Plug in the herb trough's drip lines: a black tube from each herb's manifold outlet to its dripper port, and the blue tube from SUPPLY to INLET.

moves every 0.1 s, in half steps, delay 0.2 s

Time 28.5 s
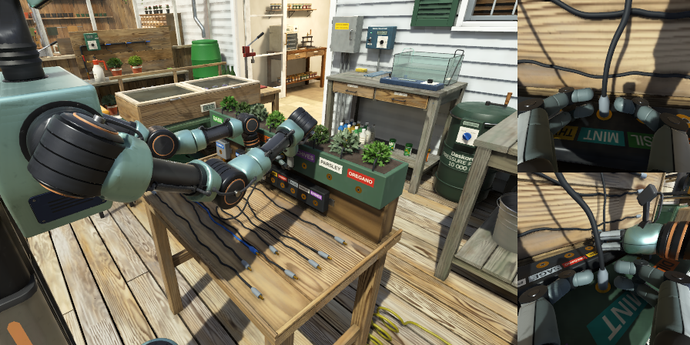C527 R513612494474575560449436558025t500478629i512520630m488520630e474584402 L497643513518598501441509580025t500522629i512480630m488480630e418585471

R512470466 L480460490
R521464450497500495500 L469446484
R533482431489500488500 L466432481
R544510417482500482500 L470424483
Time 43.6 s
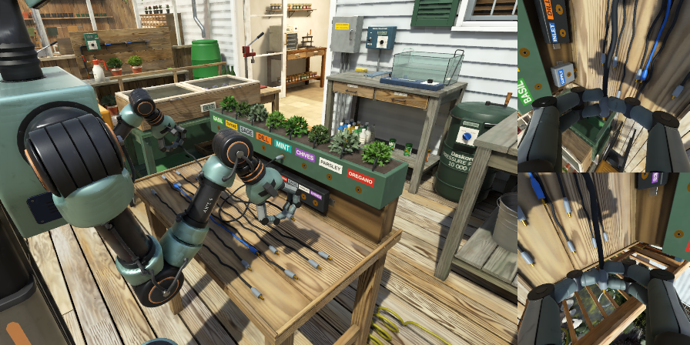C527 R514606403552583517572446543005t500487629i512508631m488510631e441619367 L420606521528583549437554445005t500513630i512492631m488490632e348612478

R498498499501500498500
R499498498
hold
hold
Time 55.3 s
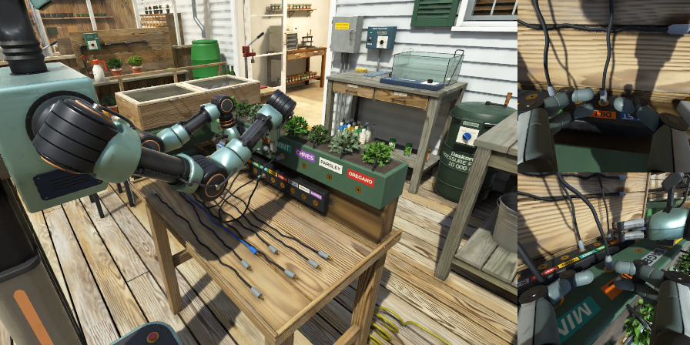C527 R500603502478578559456438565024t500479629i512520630m488520630e460590418 L474628531518598502440509580025t500521630i512480630m488480630e401595487

R499516435482536503500 L494414498511496483500
R499520433483536501500 L484430499515492479500
R499524435483536501500 L472452502513486479500
R499526433484538504500 L456486508507474485500
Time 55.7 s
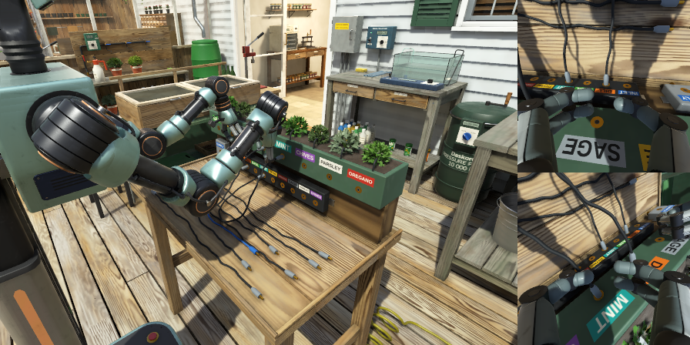C527 R501605487493585553479447582024t500479629i512520630m488520630e452600413 L473608531525596507439510579025t500521630i512480630m488480630e403593486

R499526433486538504500 L444514512502464492500
R499528433490538505500 L439532515499460498500
R501528434492538506500 L439532515497460497500
R502530430493540504500 L437532516497460497500
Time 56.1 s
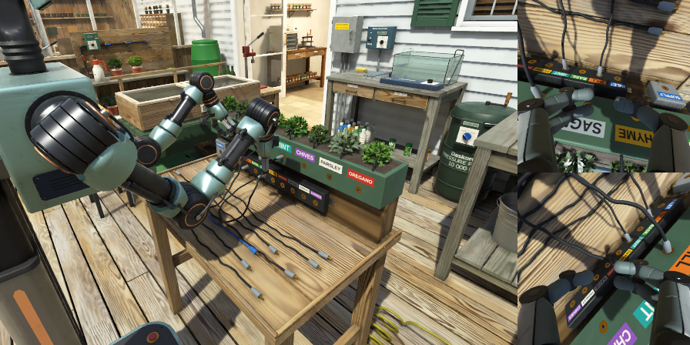C527 R501611473504590544503455589024t500479629i512520630m488520630e447606407 L464606533531593517426513566025t500521630i512480630m488480630e396601483

R500532431491538503500 L437532516496460499500
R500534431489540501500 L435534514494460498500
R500534431487540500500 L435532514494460498500
R499534433485538500500 L437530516496460499500
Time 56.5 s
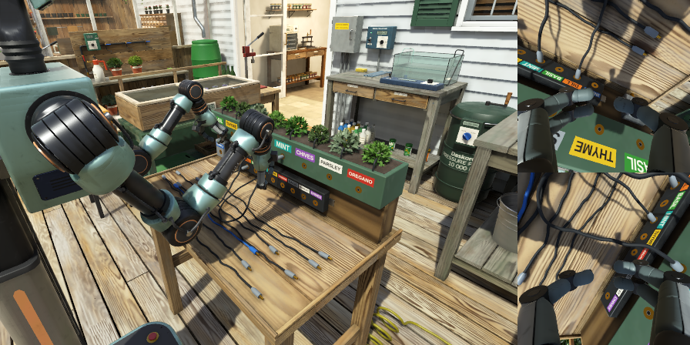C527 R502617461512592538526460588024t500479629i512520630m488520630e444611401 L453612536528593522413516546025t500521630i512480630m488480630e388607483

R499534433485536500500 L441530516496460501500
R501534434484536499500 L439532515494460500500
R501532435482536497500 L439530515494460500500
R500532437480536496500 L439530517496460501500
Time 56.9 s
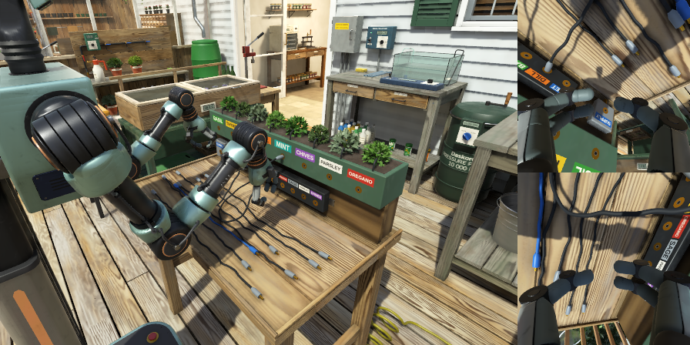C527 R503624446520595525550468581024t500479629i512520630m488520630e438615394 L440619540522594526403518518024t500521630i512480630m488480630e377612484

R500532437480536498500 L439530517496460501500
R502534438482536499500 L439530515494462500500
R504536439484534499500 L442530514494462500500
R504544451486526504500 L441530516495460503500
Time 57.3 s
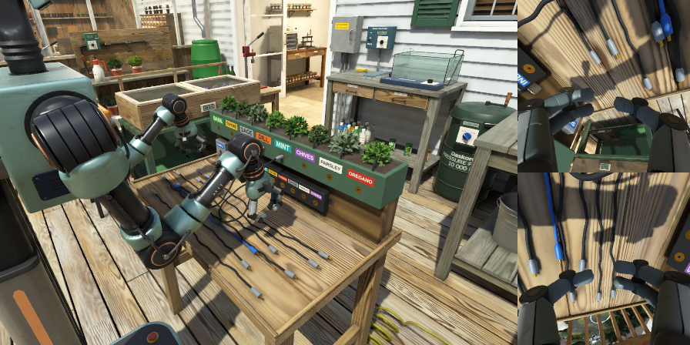C527 R503631433526596507568477569024t500479629i512520630m488520630e433617390 L427626543514595528402518490025t500521630i512480630m488480630e366614488

R507544469489514507500 L443528514495460503500
R505530485494506507500 L443530514493460504500
L447532516493462504500
R498498499 L460538515493472508500
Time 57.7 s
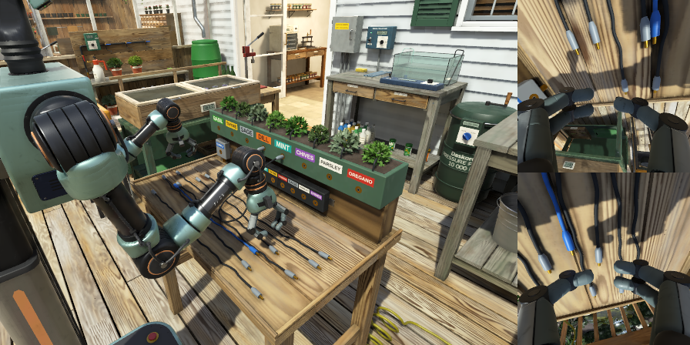C527 R505641422523597491581486557024t500479629i512520630m488520630e434619384 L414633547505596526410515459024t500521630i512480630m488480630e352614493

L478540512492484512500
L492526506493494508500
L498510501497498503500
hold
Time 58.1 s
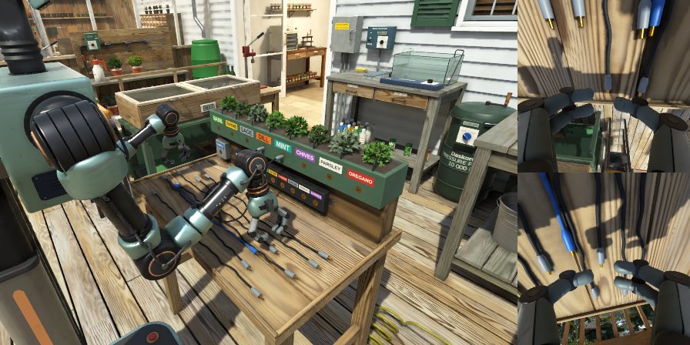C527 R504641422523597491581486557024t500479629i512520630m488520630e434619384 L407640549495598522418508444024t500521630i512480630m488480630e350614495

hold
R498524501496502505500 L499522498500492500500
R501548504493504510500 L499546498500486500500
R501558502493504510500 L499556496500488500500
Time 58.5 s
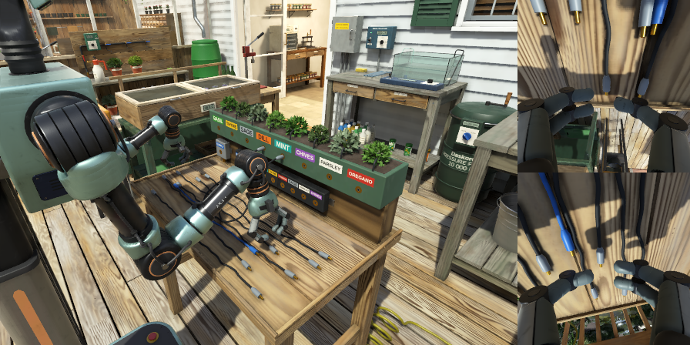C527 R505642422523597491581486557024t500479629i512520630m488520630e434619384 L407642550494598520418506443024t500521630i512480630m488480630e350613495

R502550501496502505500 L501550498500494500500
R498538499499502502500 L499538498
R498522499 L499522498
R499510498 L499508498
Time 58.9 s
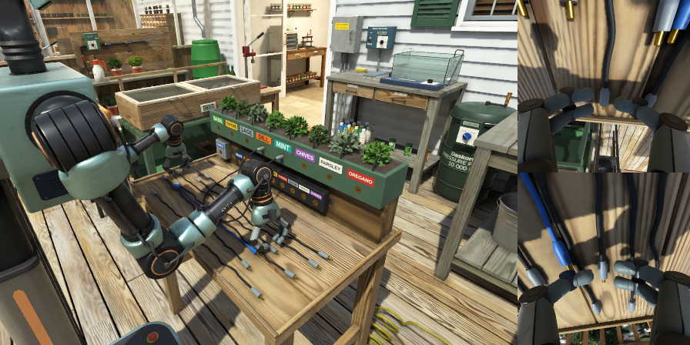C527 R505652423516598486583494555024t500479629i512520630m488520630e435619384 L407652549492598519423506437024t500521630i512480630m488480630e350615492

L499502498
Rt500500501
hold
Rt500504501i500496500m500496500 Lt500495500i500504500m500504500
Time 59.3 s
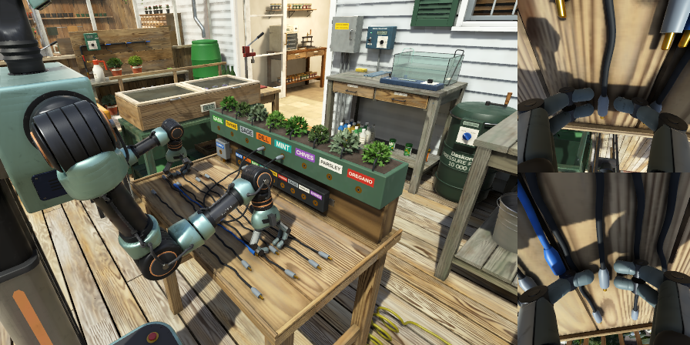C527 R505655423516598486583494555024t500479629i512520630m488520630e435619384 L406655549492598519423506437024t500521630i512480630m488480630e350615490

Rm500495500 Li500505500m500505500
Rt500505500i500495500 Lt500495500
Rt500499500i500495500m500495500 Lt500497500i500504500m500505500
Ri500495500m500495500 Lt500497500i500504501m500505500
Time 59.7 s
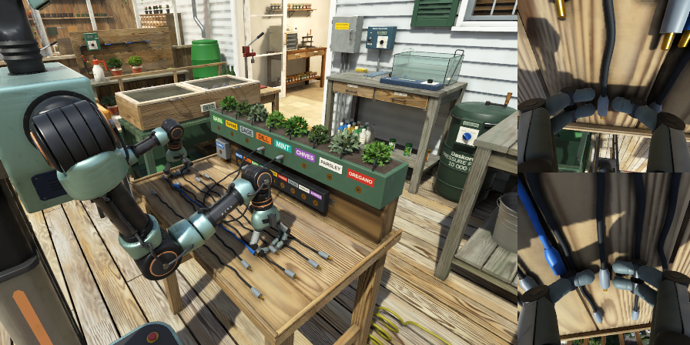C527 R504655423516598486583495555019t500481630i512517630m488517630e435619384 L406655549492598519423506437017t500517629i512483630m488483630e350616490

Ri500495500m500495500 Li500504501m500505500
Ri500495500m500495500 Lt500497500i500504501m500505500
Ri500496500m500495500 Lt500502500i500504501m500499500
Ri500496501m500500501 Li500505501
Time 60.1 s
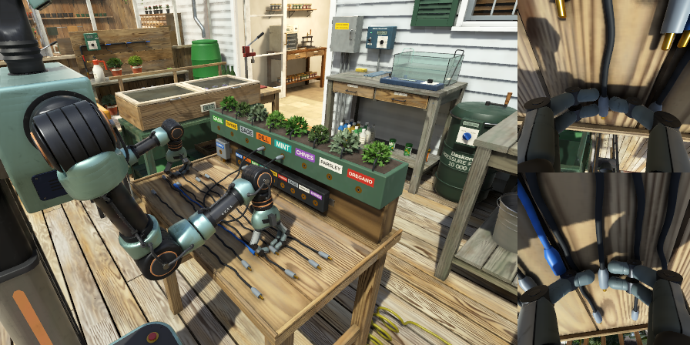C527 R505655423516598486583494555015t500480629i512512630m488512630e435619384 L407655549492598519423506437010t500515630i512487630m488487631e350615491

Ri500496500m500502500 Li500502500
Ri500496501 Lt500490494i500506496m500509496
Ri500496501 Lt500480488i500512492m500516492
Ri500496501 Lt500476482i500517488m500521487
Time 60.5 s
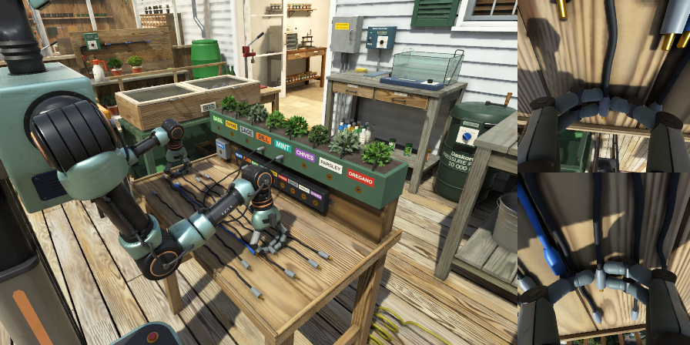C527 R505655423516598486583494555012t500480629i512508630m488510631e435619384 L407655549492598519423506437011t500517630i512491630m488487631e350615491

Ri500495500 Lt500477483
Rt500508498i500497498m500496498 Lt500480486i500516491m500518489
Rt500518492i500491494m500488494 Lt500483488i500513492m500516491
Rt500525484i500485488m500482489
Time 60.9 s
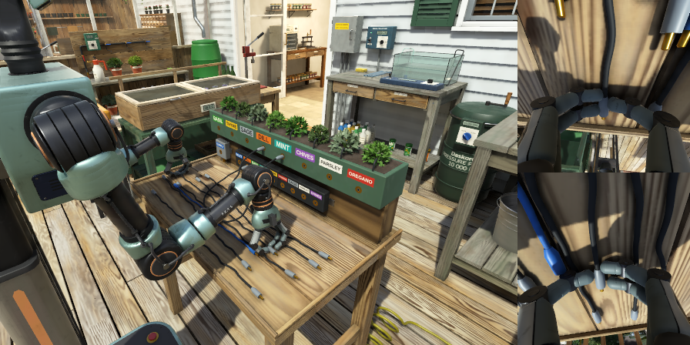C527 R505655423516598486583494555011t500479629i512503630m488512630e435619384 L406655549492598519423506437005t500512629i512491629m488489630e350616490

Rt500525483i500482486m500482488 Lt500483488
Ri500481486m500482488
Rt500524483m500481488
Rt500525482i500480486
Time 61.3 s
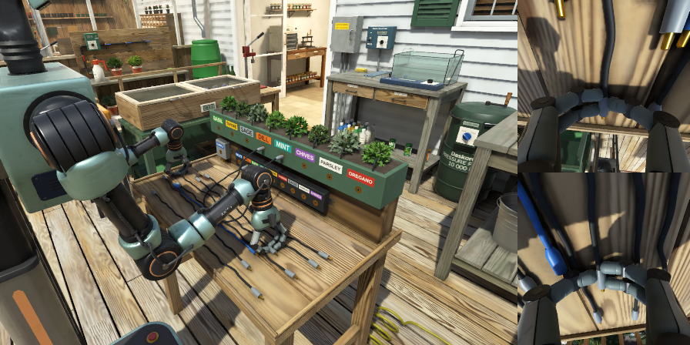C527 R505655423516598486583494555005t500484628i512504630m488509629e435619384 L406655549492598519423506437005t500512629i512491630m488489631e350616490

Rm500480488
hold
hold
R498502499i500478484m500479487 L501498498
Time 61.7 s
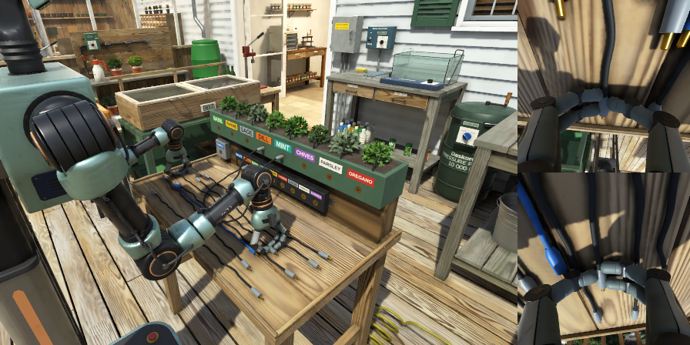C527 R505655423516598486583494555005t500485629i512505631m488509630e435619384 L406655549492598519423506437005t500512629i512491630m488489631e350616490

R498492499 L501486498
R496476501 L501472496
R493452504502498499500t500525482i500479485m500480487 L503450490
R488440507504498495500t500522485i500481487m500482489 L504440487
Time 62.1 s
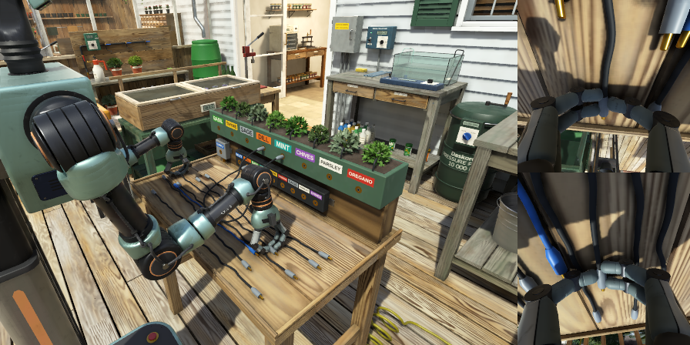C527 R505654423516598486583494555005t500485630i512504631m488509630e435619384 L407655549492598519423506437005t500512629i512491630m488489631e350616491

R490456505t500520486i500482488m500484490 L502456488
Rt500523484i500480486m500482489 L500482494500498500500
Rt500525481i500478484m500480487
R501498498t500527479i500477482m500478486
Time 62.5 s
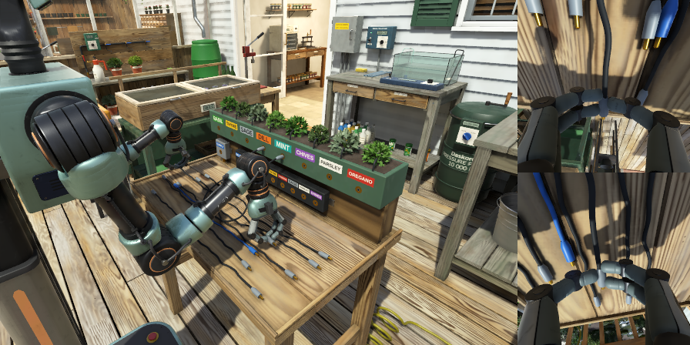C527 R503645425519598488583491555005t500485631i512504632m488509631e434618387 L407645547492598519423506437005t500512629i512491630m488489631e351615492

Rm500478485
Rt500527478i500476482
hold
hold
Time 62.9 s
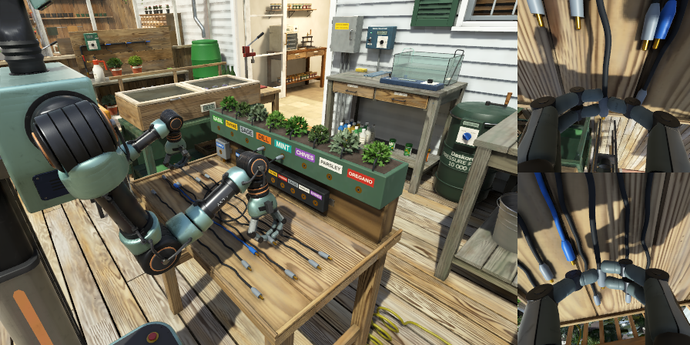C527 R503645425519598488583491555004t500485631i512504633m488509631e434618387 L407645547492598519423506436005t500512629i512491630m488489631e352615492

hold
hold
hold
hold
hold
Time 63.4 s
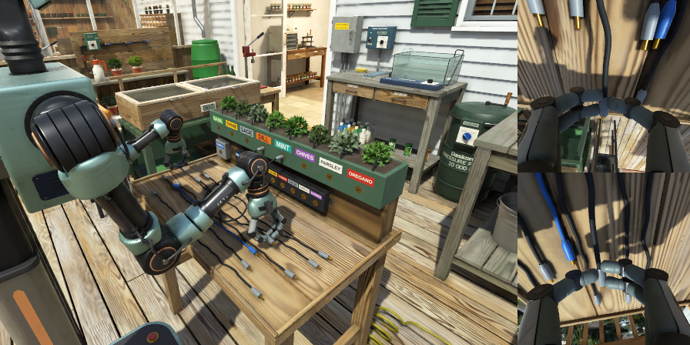C527 R503645425518598488583491555004t500485631i512504633m488509631e434618387 L407645547492598519423506436005t500512629i512491630m488489631e352615492

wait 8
R485492487503500497500 L489492488502502499500
R468484474506498493500 L475486478503502497500
R442472456509498490500 L453478463504502493500
R427460443512496489500 L437470452505502491500
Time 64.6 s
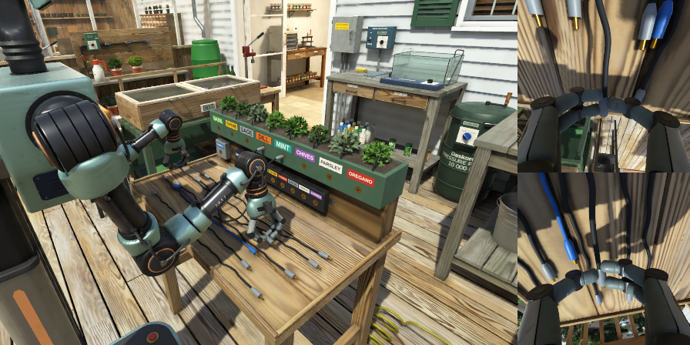C527 R501644422521597490582488556004t500485631i512504633m488509631e430619385 L406644545493598520423508437005t500512629i512491630m488489631e348615491

R429450443519496487500 L429466445505502491500
R450442458523496486500 L433464446502500492500t500481486i500515491m500518489
R488434490525498485500 L453460461502502492500t500479484i500517489m500520487
R521422519528498483500 L476454476503502490500t500477482i500519488m500522486
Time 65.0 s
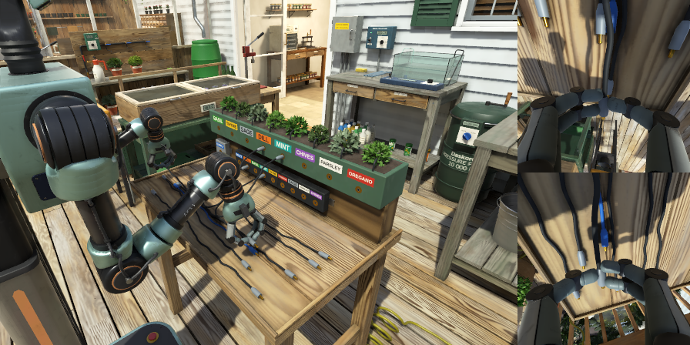C527 R488634413530595503579474555004t500485631i512504633m488509631e415621374 L392638535499597524423515438005t500512629i512491630m488489631e326612492

R543414538530498482500 L506444500506504487500
R551410545529498481500 L530432517511504484500t500479485i500517490m500520488
R549416544524498482500 L544428526513504483500t500482488i500514492m500517490
R549420546518496482500 L548424529513504483500
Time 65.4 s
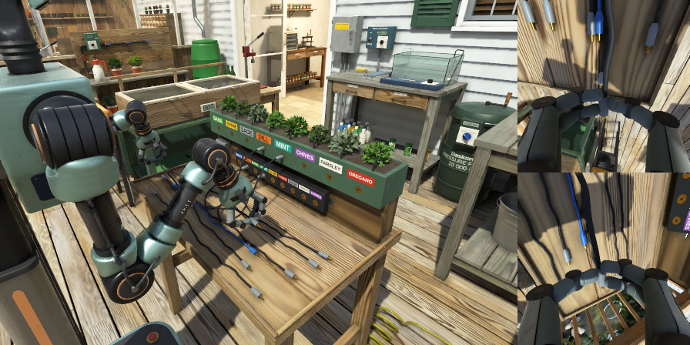C527 R493620418540590519575456550004t500485631i512504633m488509631e422621371 L391629534506596527423522441005t500512629i512491630m488489631e316604499

R542444548504490487500 L546428528515504484500
R538464555491482489500 L545428530517504484500
R535484558481474492500 L546438526519506485500
R531494557481470494500 L550448521520510489500
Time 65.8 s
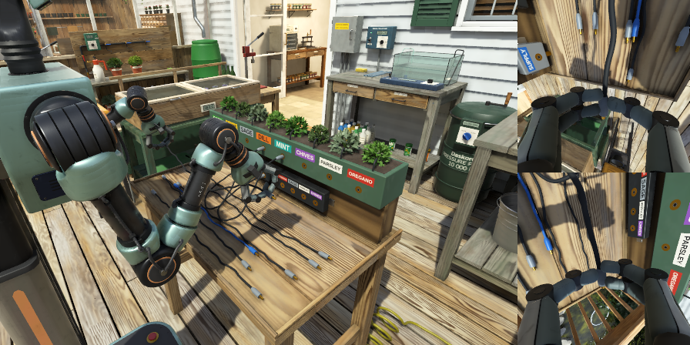C527 R504605430548583528565445552004t500485631i512504633m488509631e435618385 L403612541520590538425539447005t500512630i512491631m488489631e326603507

R523498549482466497500 L555468512520518498500
R515498540486462498500 L561484504519522506500
R509498534489462497500 L563496500516524511500t500481486i500516490m500518489
R505498533489462495500 L562498494512526514500
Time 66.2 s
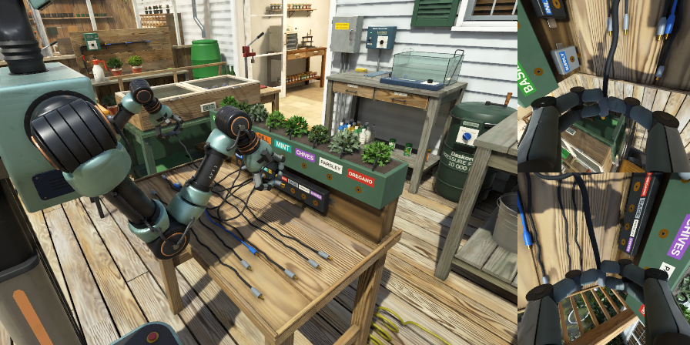C527 R509605440544585527552451570004t500485631i512504633m488509631e438615395 L412605545527585546422547459005t500512630i512491631m488489631e338608503

R503498532489462495500 L555500491509526517500i500515490
R501498532489462495500 L550502488507526519500t500482487i500515491m500517490
R503498530489462495500 L546502485505528518500
R503498532489462495500 L545502482503528518500
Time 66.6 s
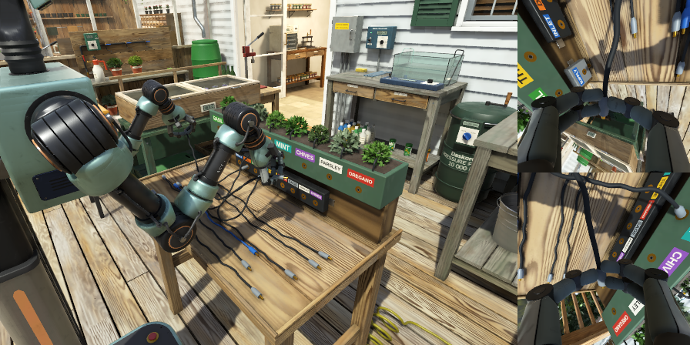C527 R510605447539587532529456585004t500485631i512504633m488509631e441612399 L425605544526584548412541477005t500512630i512491631m488489632e362615489

R503498530487464494500 L543502484502528515500
R501498532487462494500 L544502484500528515500
R502498530487464494500 L542502485500528515500
R503498530489464495500 L543502484500528515500
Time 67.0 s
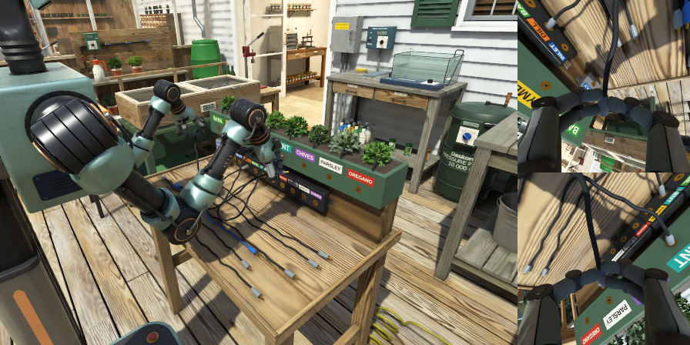C527 R511605455533588534499465594004t500485631i512504633m488509631e445609404 L435606541525587543404528498005t500512630i512491631m488489632e379612480

R503496530489462495500 L543502484500528515500
R503496530489462495500 L543502484498528514500
R503496530493462496500 L544502484498530512500
R503498530494462498500 L542502485497530511500
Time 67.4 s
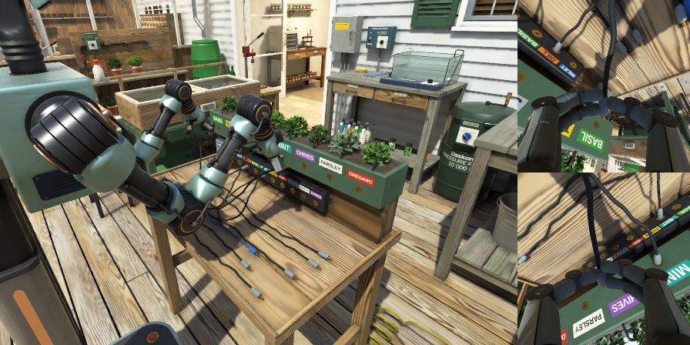C527 R512605462527590534473473592004t500485631i512504633m488509631e448605408 L445607538524590537403518518005t500512630i512491631m488489632e388609477

R503500530496460501500 L542502485497530511500
R502506528495464503500 L542500485497530510500
R502526520494474507500 L543502484496530507500
R501546511491482508500 L540502485495530509500
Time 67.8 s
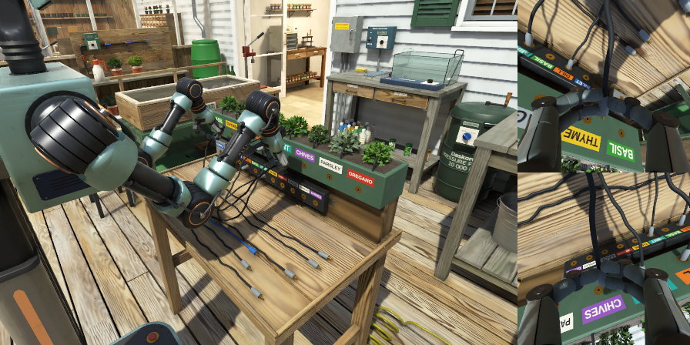C527 R512605467519591536452476584004t500485631i512504633m488509631e452603409 L453608535523592531407511535005t500512630i512491631m488489632e392606477

R499564504492490506500 L540502485495530509500
R498574501494496505500 L542502485495530511500
R498580499 L540502485495530511500
R499578502 L538500486497530511500
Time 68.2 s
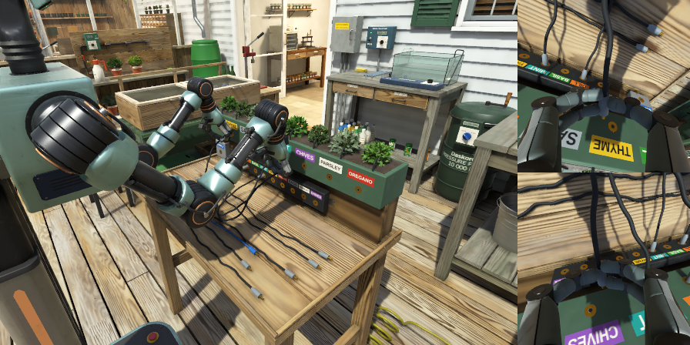C527 R513618470510594533443478579004t500485631i512504633m488509631e453603408 L463609532522595522418506556005t500512630i512491631m488489632e399600479

R503574511 L538500486497530511500
R510566524 L537502488496528513500
R514558536 L536508492495522511500
R518546539 L532512497496516507500
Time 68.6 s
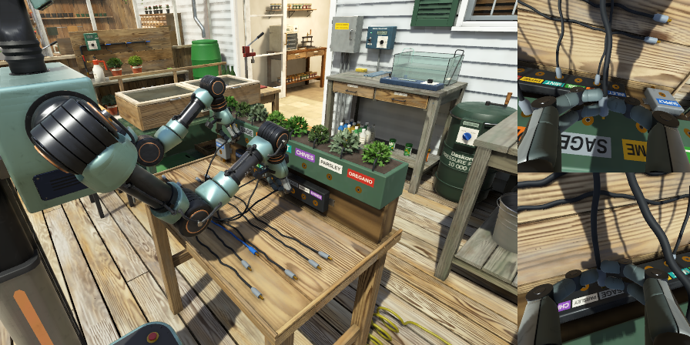C527 R514634472510594532443478580004t500485631i512504633m488509631e451606405 L471610529517597515431501572005t500512630i512491631m488489632e405593481

R514534531 L522514502497510503500
R509520519 L511510505500504500500
R502508507 L501506502
L498500499
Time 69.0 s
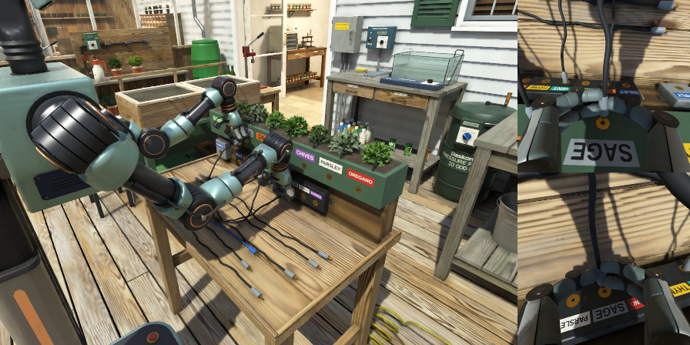C527 R517642479510594532443478580004t500485631i512504633m488509631e452603408 L476613530514598511437500578005t500512630i512491631m488489632e407590483

hold
hold
hold
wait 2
L496498501
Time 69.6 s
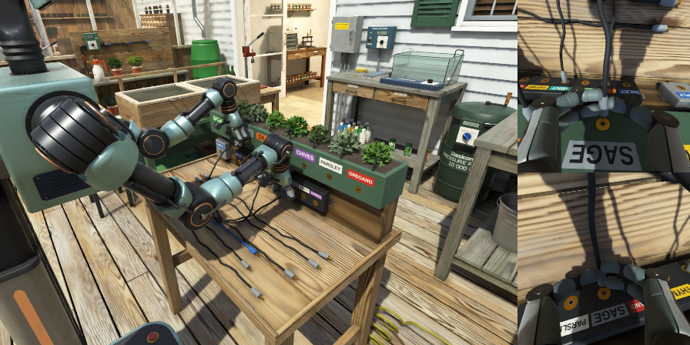C527 R517642479510594533443478580004t500485631i512504633m488509631e453603408 L476613530515598512437500578005t500512630i512491631m488489632e407590483

hold
L498498499
hold
hold
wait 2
